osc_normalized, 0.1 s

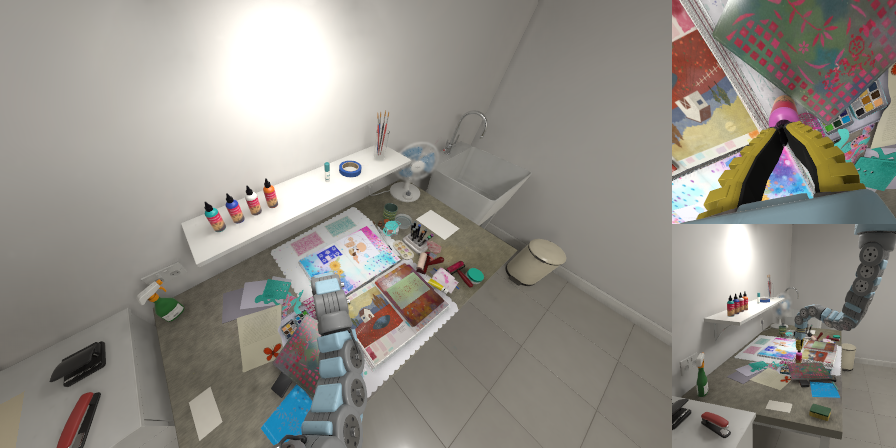R 444 368 125, 0 0 -100, -97 23 0, 4. Base. Camera 267 64 1027, 40 54 -74, 81 -59 0

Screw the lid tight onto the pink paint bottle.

[-0.002, -0.002, -0.002, 0.000, 0.000, -0.314, 0.99, 0.000, 0.000, 0.000]
